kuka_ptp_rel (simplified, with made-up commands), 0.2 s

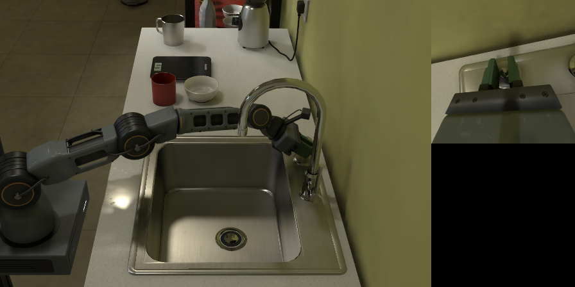R joints -17 69 27 152 -34 35, 830 177 952, 82 -3 -58, -4 -100 0, 19. Torso joints 419. Camera 536 -1035 1884, 2 80 -60, 100 -1 1

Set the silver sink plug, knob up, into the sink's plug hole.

PTP_REL {A1 -0.32, A2 -2.96, A3 4.65, A4 -3.71, A5 1.14, A6 5.00}
GRIP(0.0)
